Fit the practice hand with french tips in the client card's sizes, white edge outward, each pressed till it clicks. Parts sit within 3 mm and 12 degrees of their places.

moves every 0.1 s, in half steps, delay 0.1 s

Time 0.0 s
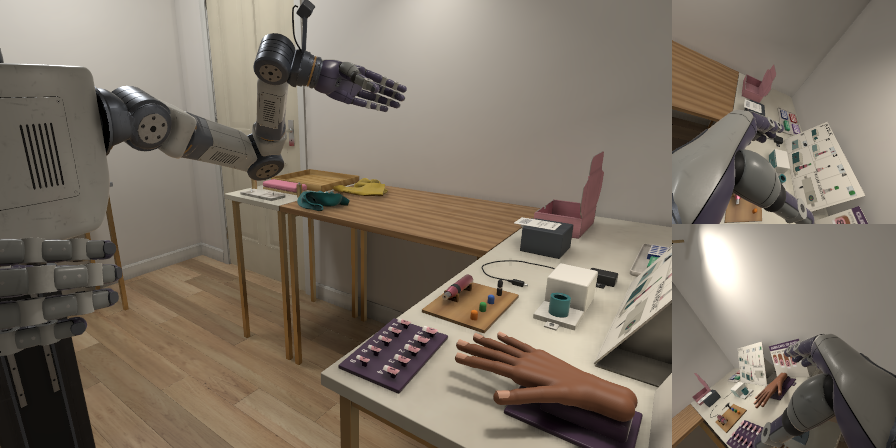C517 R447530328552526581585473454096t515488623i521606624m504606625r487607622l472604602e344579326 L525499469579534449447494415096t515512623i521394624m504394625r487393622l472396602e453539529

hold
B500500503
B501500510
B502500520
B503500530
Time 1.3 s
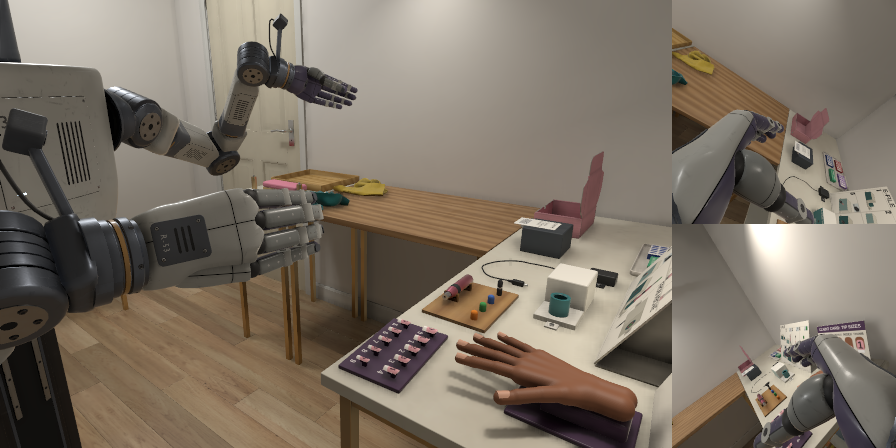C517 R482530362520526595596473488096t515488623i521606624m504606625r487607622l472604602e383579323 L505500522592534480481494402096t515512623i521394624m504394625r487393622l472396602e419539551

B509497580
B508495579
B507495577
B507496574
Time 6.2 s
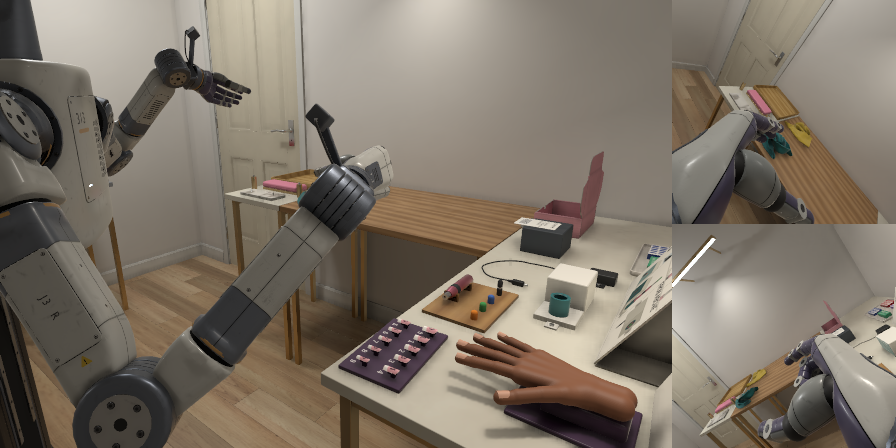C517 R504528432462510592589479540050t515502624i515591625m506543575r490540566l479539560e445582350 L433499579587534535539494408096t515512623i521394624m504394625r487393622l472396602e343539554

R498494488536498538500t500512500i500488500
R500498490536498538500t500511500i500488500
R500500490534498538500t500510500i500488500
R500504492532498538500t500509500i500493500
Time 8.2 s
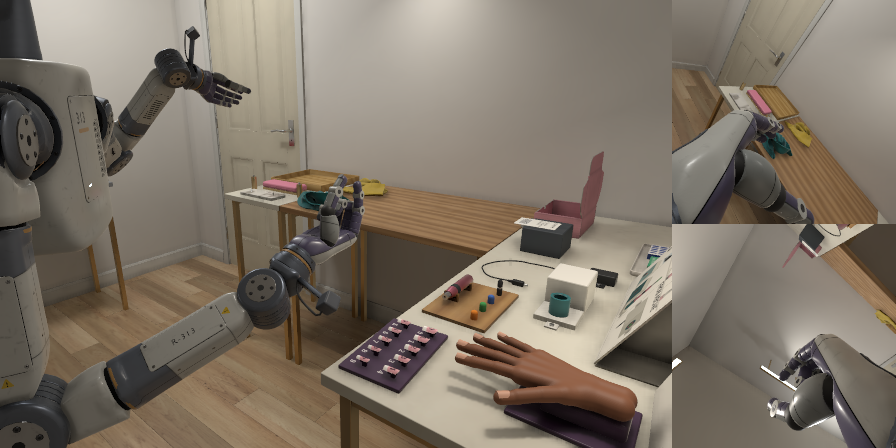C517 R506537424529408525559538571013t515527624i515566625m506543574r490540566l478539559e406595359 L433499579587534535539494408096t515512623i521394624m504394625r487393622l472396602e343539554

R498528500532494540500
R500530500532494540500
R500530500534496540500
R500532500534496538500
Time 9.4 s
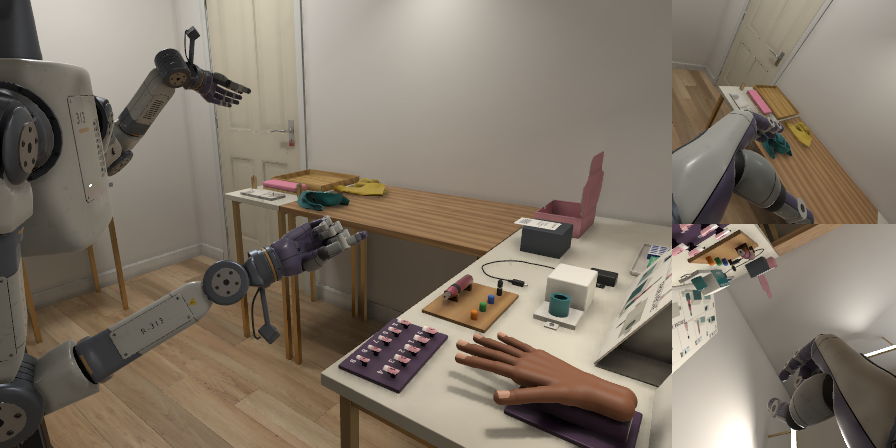C517 R508559422590461479529516594013t515527624i515567625m506543574r490540566l478539559e389595371 L433499579587534535539494408096t515512623i521394624m504394625r487393622l472396602e343539554

R506536500530506542500e514502500
R506538502530506542500e520502500
R506540504530508542500e528504498
R508542504530510542500e534504498
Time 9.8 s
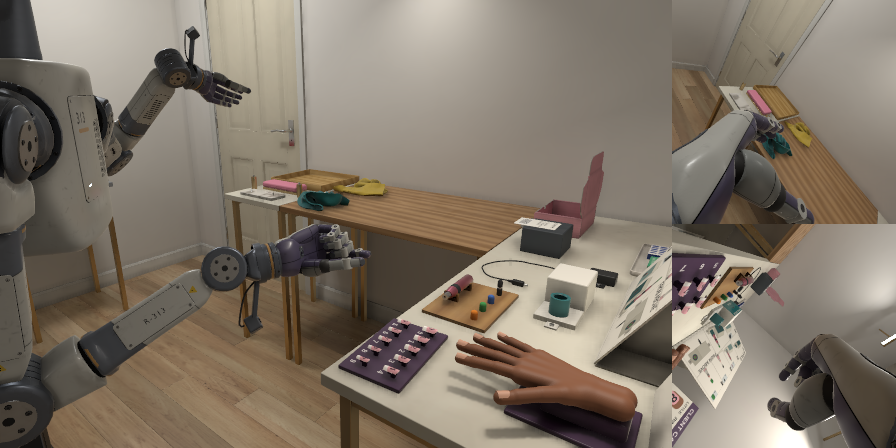C517 R510568422595494470530504595013t515527624i515567625m506543574r490540566l478539559e391595372 L433499579587534535539494408096t515512623i521394624m504394625r487393622l472396602e343539554

R510540504528512542500e540504502
R510542504526514542500e544502504
R510544506524516542500e548502506
R512546506522518542500e554500510
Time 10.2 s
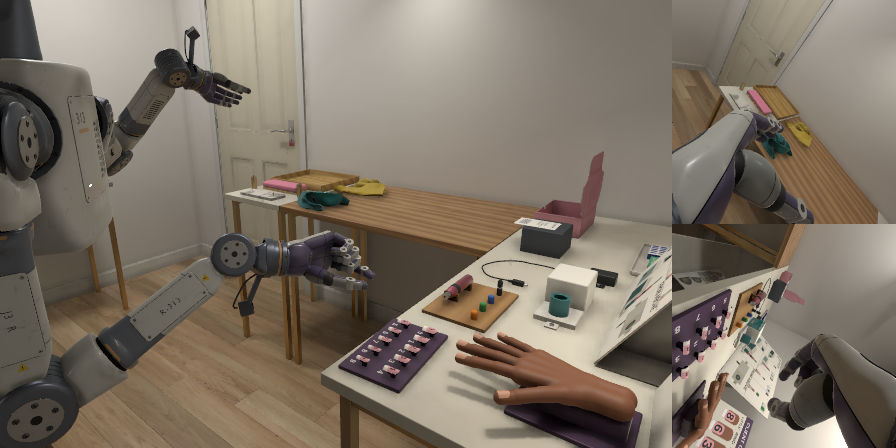C517 R511578422589528464539496592013t515527624i515567625m506543574r490540566l478539559e399596372 L433499579587534535539494408096t515512623i521394624m504394625r487393622l472396602e343539554

R514546506522522542500e558498514
R514546508520522540500e556496518
R514542508516522536500e550494520
R510532506510518526500e538494518
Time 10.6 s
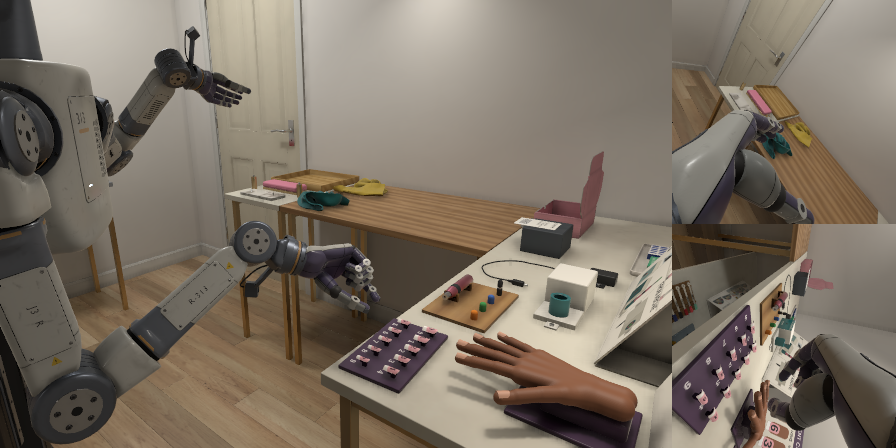C517 R513588423571556458553496585013t515527624i515567625m506543574r490540566l478539559e410595375 L433499579587534535539494408096t515512623i521394624m504394625r487393622l472396602e343539554

R504516504506510514500e520496510
hold
hold
hold
R502516498e508500480
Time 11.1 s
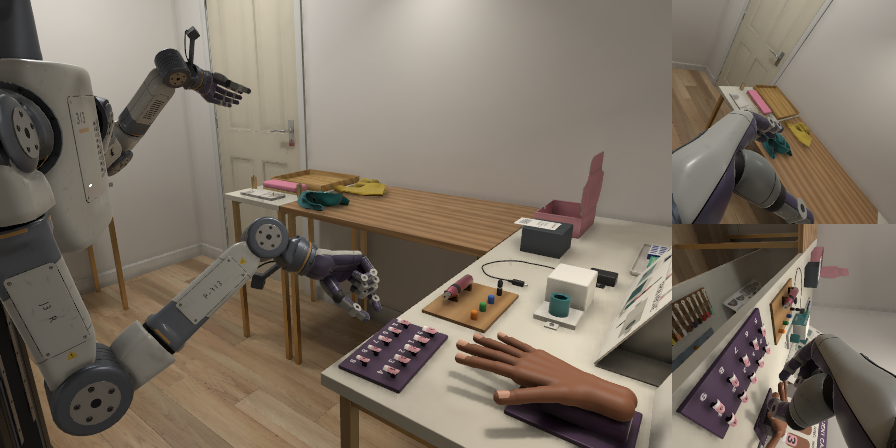C517 R514592424563564456559498581013t515527624i515567625m506543574r490540566l478539559e415594377 L433499579587534535539494408096t515512623i521394624m504394625r487393622l472396602e343539554

R504534498e514500460
R506552496498500500500e522498446
R504558496e524494442
R502558496e522494446
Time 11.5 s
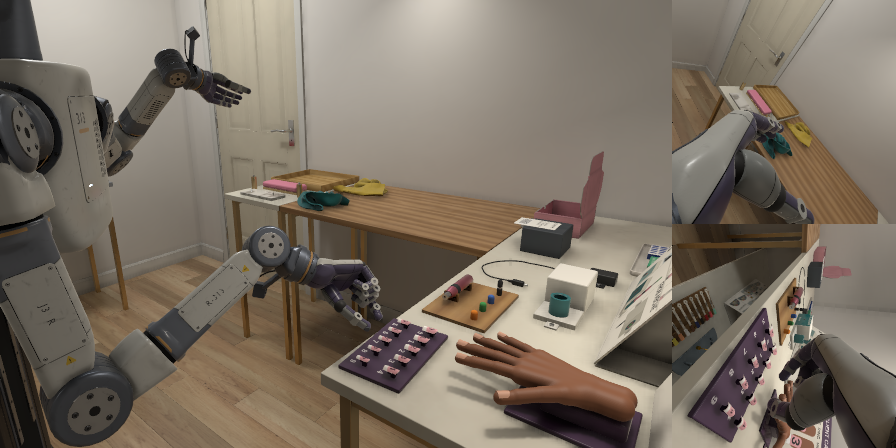C517 R515597424563564456559498581013t515527624i515567625m506543574r490540566l478539559e418594371 L433500579587534535539494408096t515512623i521394624m504394625r487393622l472396602e343539554

R500550498e520492456
R500536500e516494470
R500524500e512494480
R500512500e506498490
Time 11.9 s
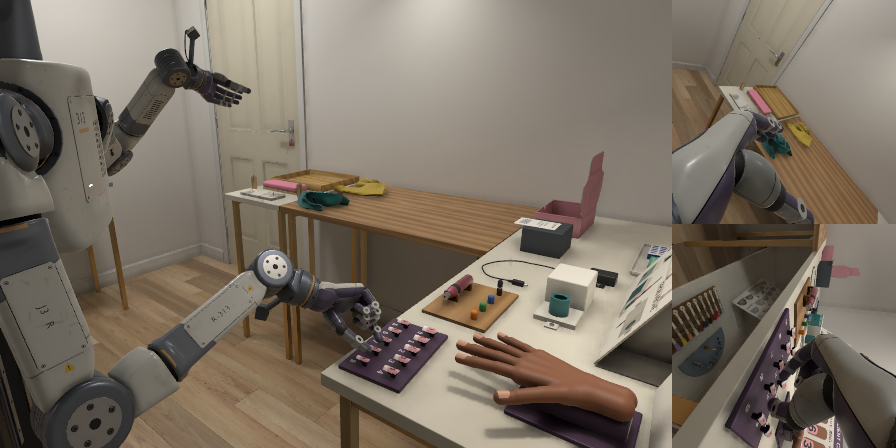C517 R515608423563564455559499581013t515527624i515567625m506543574r490540566l478539559e422593362 L433499579587534535539494408096t515512623i521394624m504394625r487393622l472396602e343539554

Re502500496
hold
hold
Rt500505500i500496500
hold
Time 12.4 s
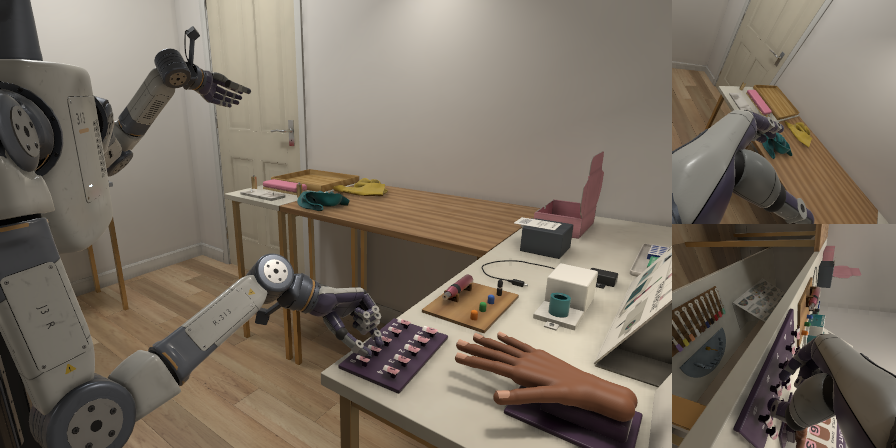C517 R515609423563564455559499581013t515527624i515567625m506543574r490540566l478539559e423593360 L433499579587534535539494408096t515512623i521394624m504394625r487393622l472396602e343539554

R500500502t500505500i500496500
Rt500504500i500496500
Rt500504500i500496500
Rt500504500i501495500
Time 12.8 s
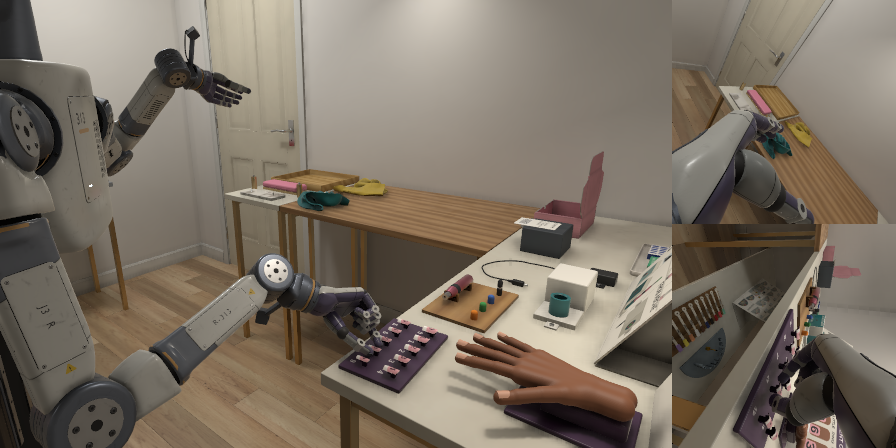C517 R515609423563564455559499581005t515533624i515562625m506543574r490540566l478539559e423593361 L433499579587534535539494408096t515512623i521394624m504394625r487393622l472396602e343539554

Rt500504500i501495500
Rt500499500i501495500
Rt500502499i500499499
Rm500500499r500500499
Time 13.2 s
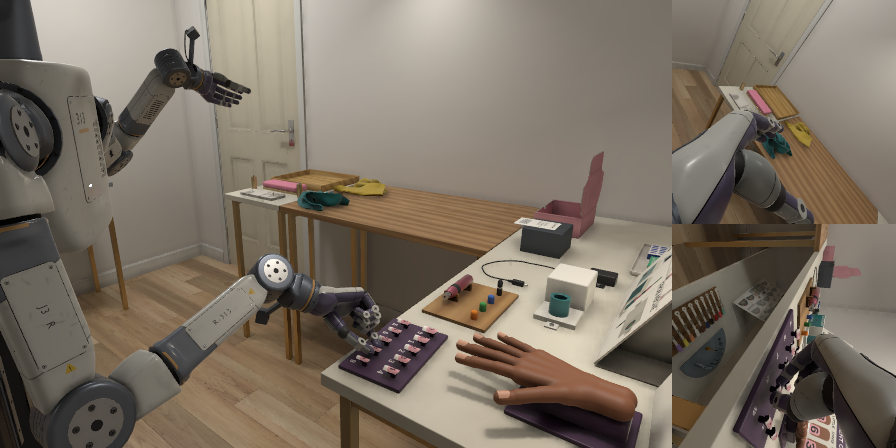C517 R515609423563564455559499581001t515535625i516557626m506543574r490540566l478539559e423593361 L433499579587534535539494408096t515512623i521394624m504394625r487393622l472396602e343539554

Rl501500499
hold
Rm500500499
Ri500499500r500500499
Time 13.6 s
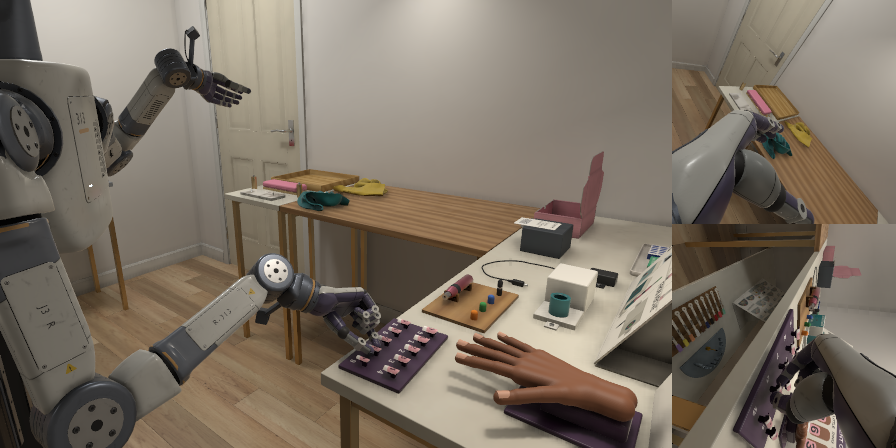C517 R515609423563564455559499581001t515535624i516558625m506543573r490540565l479539559e423593361 L433499579587534535539494408096t515512623i521394624m504394625r487393622l472396602e343539554

hold
hold
R500490500
R502480500
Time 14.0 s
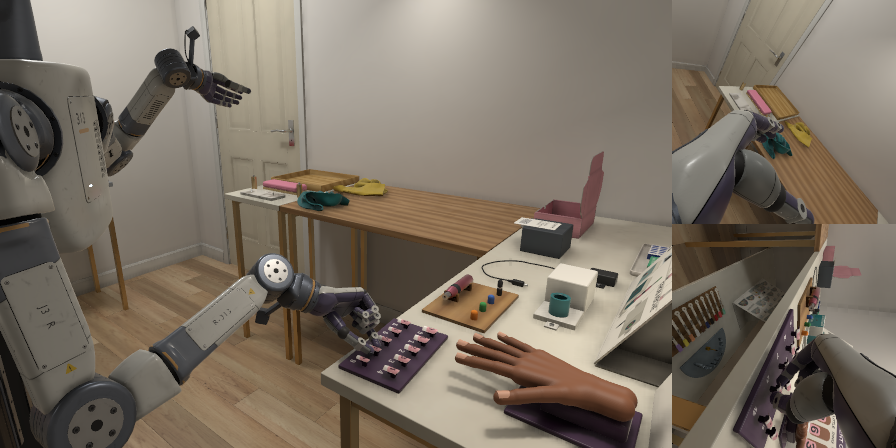C517 R515609423563564455559499581001t515535624i516558625m506544573r490540564l479539558e423593361 L433499579587534535539494408096t515512623i521394624m504394625r487393622l472396602e343539554

R514464500
R528456500500502500500e536490506
R556454500500508500500e570478508
R580460500500516500500e586470522
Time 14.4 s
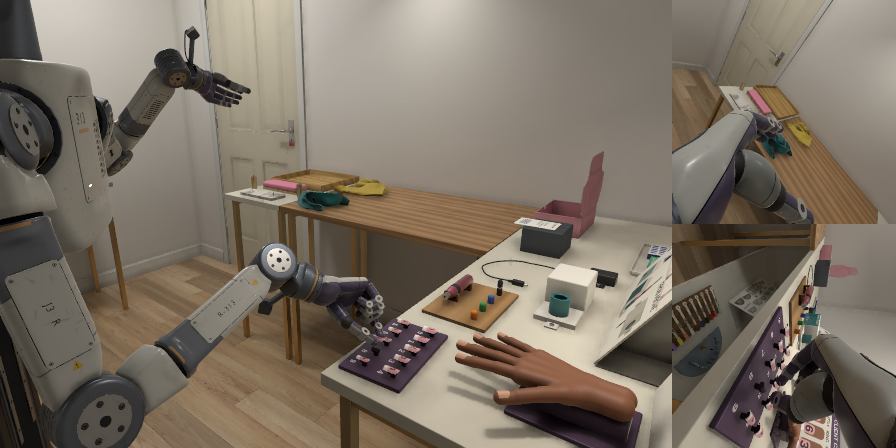C517 R517603423563564455559499581001t515535624i516558625m506544573r490540564l479539558e426592362 L433499579587534535539494408096t515512623i521394624m504394625r487393622l472396602e343539554

R600468503500524500500e600458531
R608476503500530500500t500501500e606446537
R612484501500532500500e606436539
R612488499500532500500e592434551
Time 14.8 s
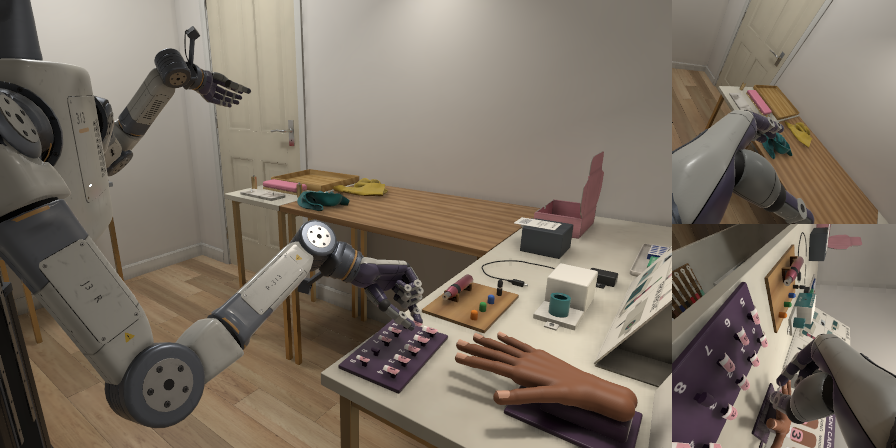C517 R536596423555563446571499571001t515535624i516558625m506544573r490540564l479539558e446583367 L433499579587534535539494408096t515512623i521394624m504394625r487393622l472396602e343539554

R610492495500530500500e574438560
R604496493502526500500e560440566
R588502493502518498500
R570504492500510498500
